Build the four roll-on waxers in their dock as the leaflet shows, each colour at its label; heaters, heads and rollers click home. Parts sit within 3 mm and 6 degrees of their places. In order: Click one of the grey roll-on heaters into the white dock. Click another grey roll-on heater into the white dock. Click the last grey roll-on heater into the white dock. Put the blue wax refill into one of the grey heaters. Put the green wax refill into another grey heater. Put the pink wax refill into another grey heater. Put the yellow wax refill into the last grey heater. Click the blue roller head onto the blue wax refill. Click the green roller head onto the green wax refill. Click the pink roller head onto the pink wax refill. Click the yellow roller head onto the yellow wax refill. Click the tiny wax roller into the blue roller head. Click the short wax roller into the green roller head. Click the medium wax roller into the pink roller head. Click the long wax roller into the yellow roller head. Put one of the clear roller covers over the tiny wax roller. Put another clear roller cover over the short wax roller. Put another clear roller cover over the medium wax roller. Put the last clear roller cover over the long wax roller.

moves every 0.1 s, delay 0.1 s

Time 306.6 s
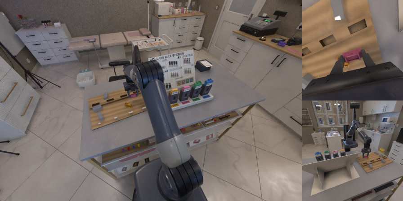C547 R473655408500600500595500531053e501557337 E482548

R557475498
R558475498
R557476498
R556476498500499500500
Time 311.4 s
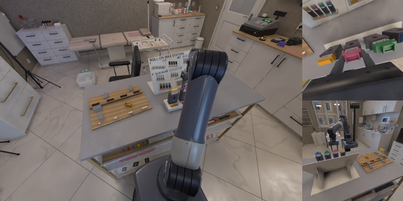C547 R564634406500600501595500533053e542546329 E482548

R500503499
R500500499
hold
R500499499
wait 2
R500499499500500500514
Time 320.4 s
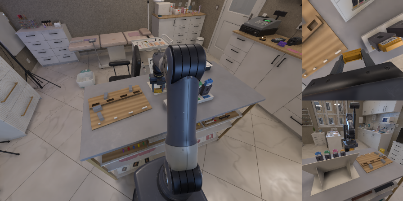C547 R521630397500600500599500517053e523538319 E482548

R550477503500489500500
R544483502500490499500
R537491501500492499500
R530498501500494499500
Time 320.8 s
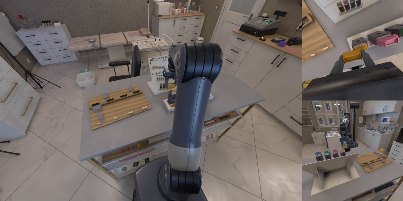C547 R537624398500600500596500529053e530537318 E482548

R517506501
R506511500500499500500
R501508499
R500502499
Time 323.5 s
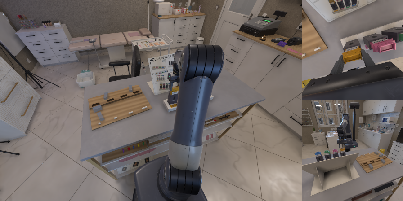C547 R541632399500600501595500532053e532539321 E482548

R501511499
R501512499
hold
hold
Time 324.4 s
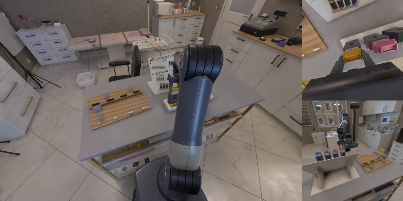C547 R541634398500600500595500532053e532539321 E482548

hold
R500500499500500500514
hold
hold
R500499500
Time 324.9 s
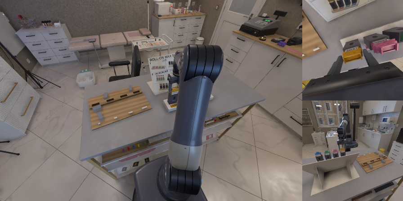C547 R541634398500600500595500532067e532539321 E482548

hold
hold
hold
R501487499500500500507
R499474498500499500500
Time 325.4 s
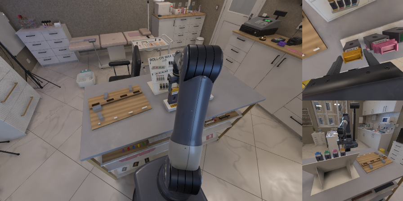C547 R541633398500600500595500532067e532539321 E482548

R490464496500495500500
R478462493500491500500
R460478489500484500500
R445499485500477500500
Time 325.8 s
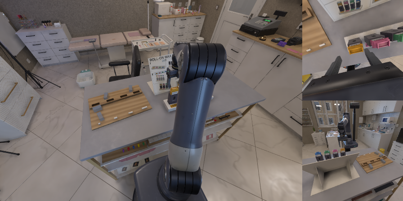C547 R534619397500600500591500541074e528535314 E482548

R439513484500475500500
R439518484500475500500
R440520484500475500500
R440520484500475500500
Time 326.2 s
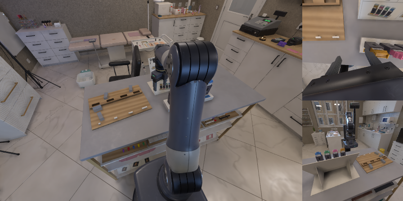C547 R508624390501600500570499572074e519534312 E482548

R439519484500475501500
R440519484499475501500
R440520484500475501500
R440520484500475501500
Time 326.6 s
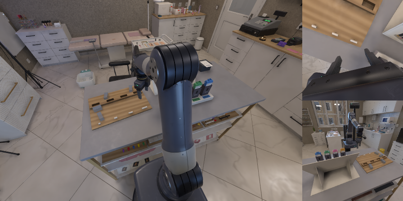C547 R482633384501600500538500593074e509537313 E482548

R439519484500475500500
R439519484500475500500
R440519484500475501500
R440519484500475501500
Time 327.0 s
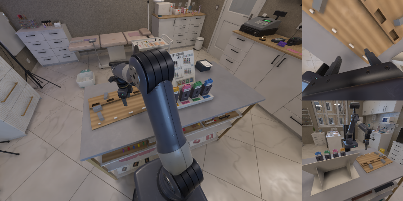C547 R455642377501600500501500600074e495542316 E482548

R440519484500475501500
R441519484500475501500
R445518486500477501500
R451517488500480501500
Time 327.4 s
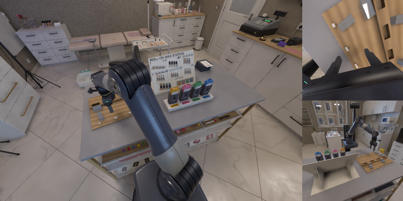C547 R429650370501600500463500593074e480552318 E482548

R461517490500483501500
R470516492500487501500
R483515495500493501500
R494513498
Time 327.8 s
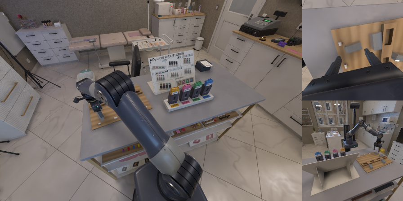C547 R413658366500600500443500582074e471561318 E482548

R500508499
R501502500500500500500
hold
hold
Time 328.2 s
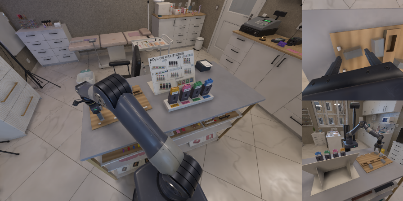C547 R412661366500600500443500582074e470562319 E482548

hold
hold
R502498499
R503498499
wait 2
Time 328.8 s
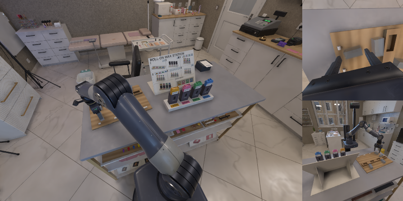C547 R412661366500600500443500582074e470562319 E482548

hold
R501500500
R502502501500499500500
R502504501
R501505500
R501505499
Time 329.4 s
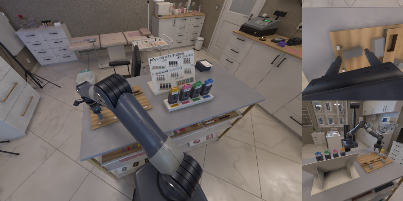C547 R413663367500600500442501581074e470563319 E482548

R501504499
R501504499
R501505499
R501505499
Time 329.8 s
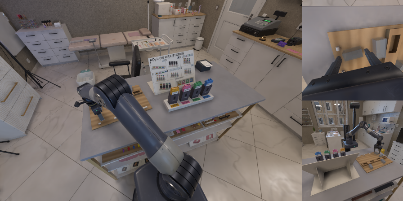C547 R412665367500600500442501581074e469564320 E482548

R501504500
R502505500
R502505500
R501505499
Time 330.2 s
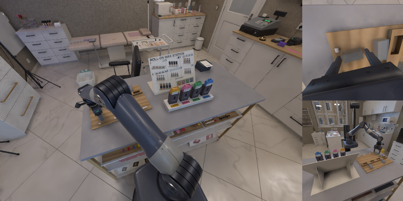C547 R413668367500600500442501581074e469565320 E482548

R501504499
hold
hold
hold
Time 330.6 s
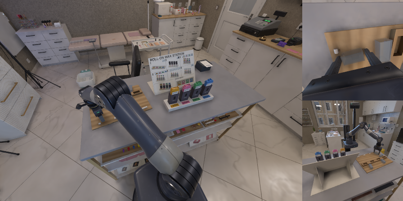C547 R413669367500600500442501581074e468566321 E482548

R501498500501500501460
R501499500501500501460
R501499499500500500460
R501499499500500500490
R501499499500500500490
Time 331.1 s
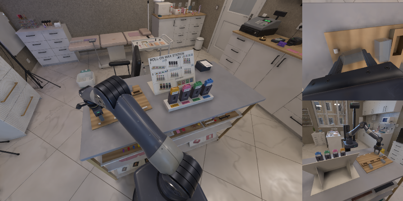C547 R413669367500600500442500581059e469565320 E482548

R501499499500500500490
hold
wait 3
R503489501
R506479502
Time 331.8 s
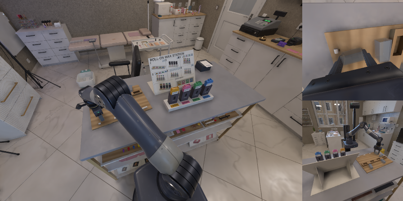C547 R413667367500600500442500581059e469564320 E482548

R514483506
R519496510
R515506508
R506510503
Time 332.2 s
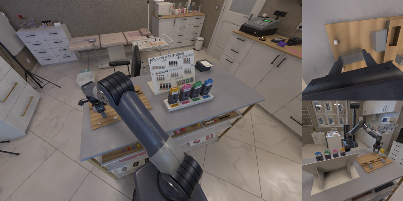C547 R419665370500600500442500581059e473561321 E482548

R502508499
hold
hold
hold
R501500500
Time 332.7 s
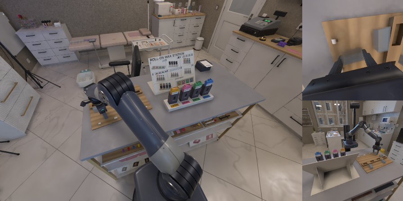C547 R419667370500600500442500581059e472562322 E482548

R501502500
R501504500
R501505499
R501504499
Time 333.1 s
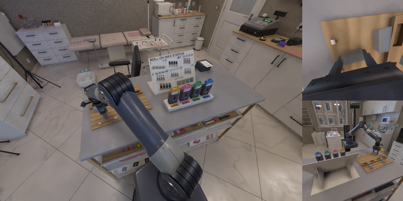C547 R419669370500600500442500581059e472563322 E482548

hold
R501499500
hold
hold
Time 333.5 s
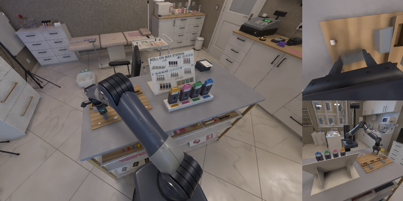C547 R419669370500600500442500581059e472563322 E482548

hold
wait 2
R502499499500500500511
hold
hold
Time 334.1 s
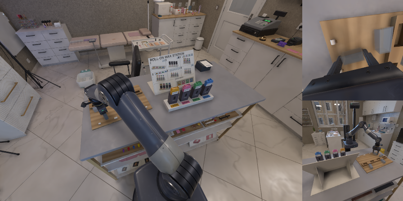C547 R419669370500600500442500581070e472563322 E482548

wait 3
R501488500
R501479499501501499500
R500477495504503494500
R498483489508505488500
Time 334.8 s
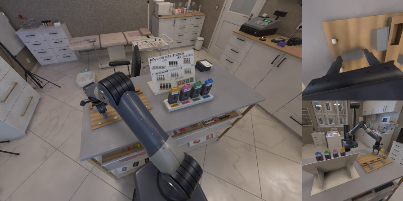C547 R419664370502600501443500582070e472561320 E482548

R496489484512506482500
R497493480514507478500
R497494478513508479500
R498494478511507481500
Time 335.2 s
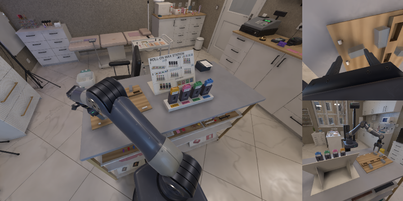C547 R417659363530594517451500587070e462566312 E482548

R499495480508506484500
R499499482506504487500
R500505489504502492500
R501509496
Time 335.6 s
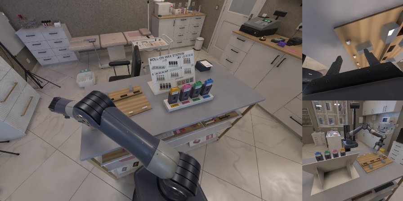C547 R416658355551583524457500591070e455573307 E482548

R501507500
hold
hold
hold
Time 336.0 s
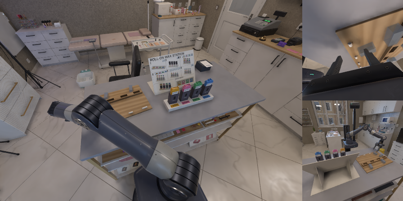C547 R416661355552582524458500591070e454574307 E482548

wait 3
R501502499500500500460
R501505499500501500460
R501507499500501500461
R501507500
R501507500
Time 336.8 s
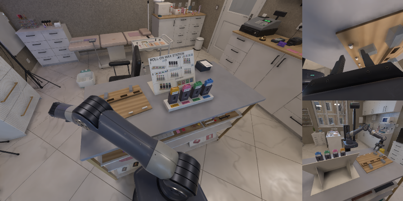C547 R416663355552582524459500591042e453576308 E482548

R501507500
R501507500
R501506499
R501505499
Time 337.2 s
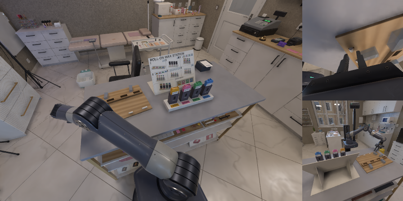C547 R415667355552582524459500591026e452578308 E482548

R501504499
R501502500
hold
hold
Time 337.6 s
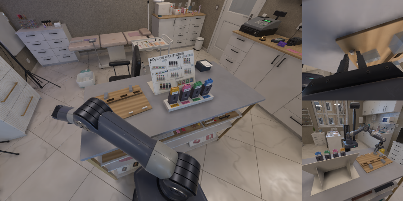C547 R415669355552582524459500591026e452579308 E482548

hold
R501499500500500500474
hold
hold
hold
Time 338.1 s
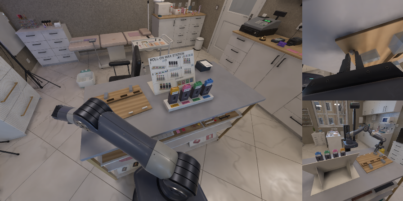C547 R415668355552582524459500591011e452579308 E482548

hold
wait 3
R503488499
R508476500
R522469503
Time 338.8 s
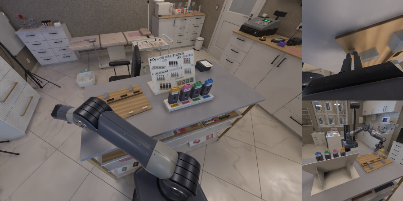C547 R417664355552582524458500591010e454575308 E482548

R537469506
R550472509500501500500
R558477511
R563482512500501500500
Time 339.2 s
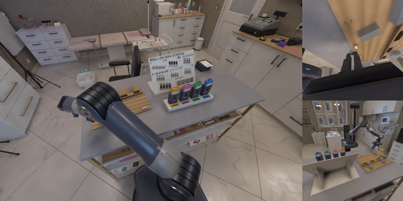C547 R440651359552582524459500591010e467557308 E482548

R564485511
R564486511500501499500
R563487511500502499500
R563488512
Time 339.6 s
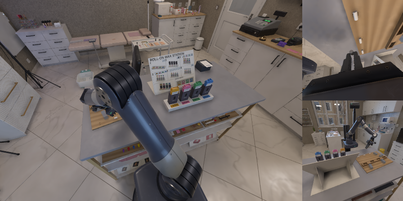C547 R467646364553582522461500592010e484544308 E482548

R564488512
R564488512
R564487512501501500500
R564487512
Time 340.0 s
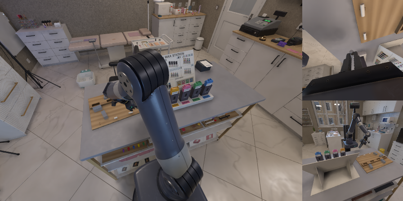C547 R491641368552582522461500592010e500536306 E482548

R564487512500501499500
R563488513500501499500
R564487515
R562487516500501499500
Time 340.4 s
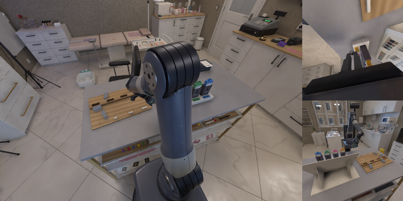C547 R518636374553582521463500593010e513531303 E482548

R563487518500501499500
R562487520
R560487522501501500500
R561487525
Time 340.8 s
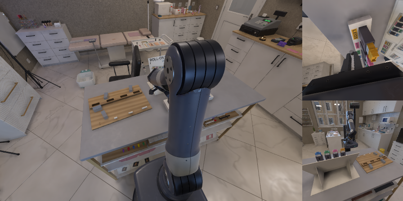C547 R544631382553582520464500593010e522530303 E482548

R560487527500501499500
R557487528500501499500
R556487531
R556487534501501499500
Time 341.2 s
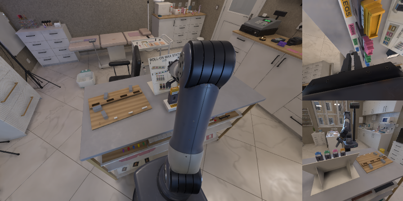C547 R569626393553582519465500594010e531533310 E482548

R555488536
R553488537
R552488537500501500500
R548490535
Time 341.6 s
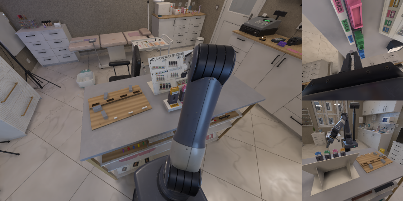C547 R593621409554582518467501594010e540541322 E482548

R543493532
R537495527501500499500
R529499521
R517505512
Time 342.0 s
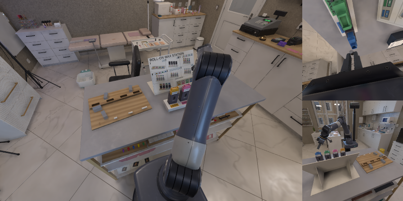C547 R609619420554582518467501594010e549551332 E482548

R506509505
R501506501
R500502499
hold
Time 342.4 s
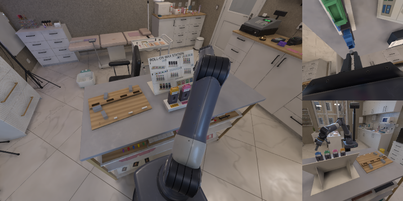C547 R611622422554582519467500594010e550553334 E482548

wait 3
R499499499
R498499499
hold
hold
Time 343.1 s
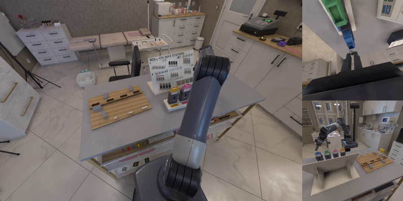C547 R610622422554582519467500594010e549553333 E482548

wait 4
R500501499
R500503499
R500505499
R500505499
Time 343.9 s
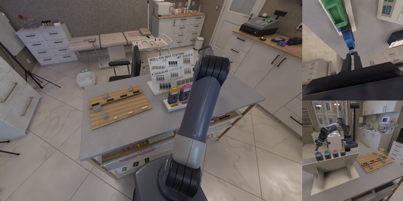C547 R611624422554582519467500594010e550553334 E482548

R500505499
R500505499
R500505499
R500505499
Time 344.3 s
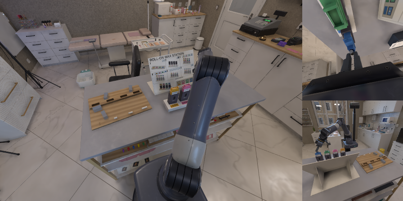C547 R611626422554582519467500594010e550554334 E482548

R499505499
R499505499
R500504499
R500505499
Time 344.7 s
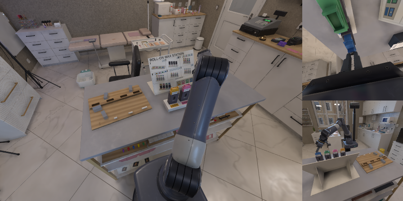C547 R611628422555582519467500594010e550554335 E482548

R500508499
R500510499
R500512499
R500513499
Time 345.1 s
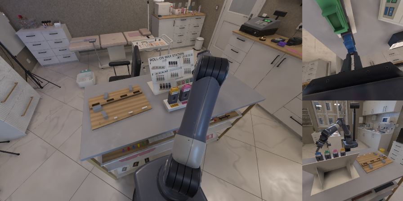C547 R611628422555581520467499594010e550554335 E482548

R500513499499501502500
R500511499
R500508499
R500506499
